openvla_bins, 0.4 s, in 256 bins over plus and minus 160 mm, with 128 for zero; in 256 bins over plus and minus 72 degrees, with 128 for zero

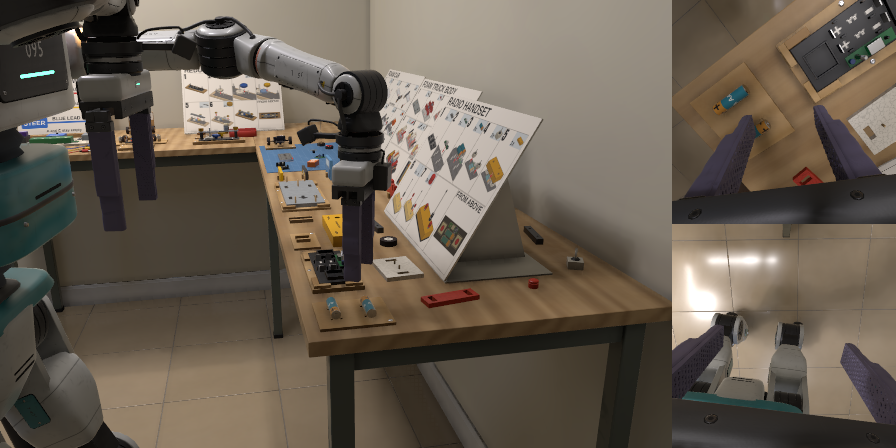R -262 -25 787, 2 95 30, 1 30 -95, 128. L 35 62 937, 1 95 30, 29 -29 91, 64. Base. Camera 401, -2 -95 -30

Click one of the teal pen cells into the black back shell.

128 128 128 128 128 128 255 136 143 98 127 90 116 128 128 128 128
